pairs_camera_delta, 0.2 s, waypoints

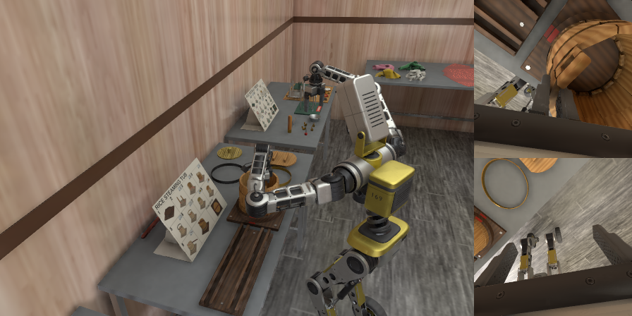R 410 -274 1886, 4 87 50, 76 -35 54, 110. L 116 147 1630, 3 87 50, -11 -49 86, 10. Base. Camera 1117, -4 -87 -50

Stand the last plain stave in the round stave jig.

R: position x=+0 y=+0 z=+0 | L: position x=+0 y=+4 z=+2 rotation rx=+0.1 ry=+0.0 rz=+0.0 grip=-10
